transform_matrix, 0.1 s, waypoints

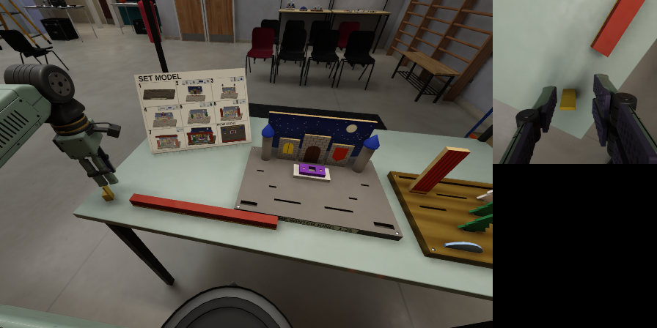R 682 271 85, 0 0 -100, -100 -9 0, 37. Base. Camera 236 -19 468, 71 -17 -69, -23 -97 0
matrix: 0.094 -0.996 -0.002 0.682 -0.996 -0.094 -0.003 0.271 0.003 0.002 -1.000 0.085; gripper: 0.037
base: 0.000 0.000 0.000

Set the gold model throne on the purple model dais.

matrix: 0.115 -0.993 -0.001 0.688 -0.993 -0.115 -0.002 0.315 0.002 0.001 -1.000 0.076
base: 0.000 0.001 0.000
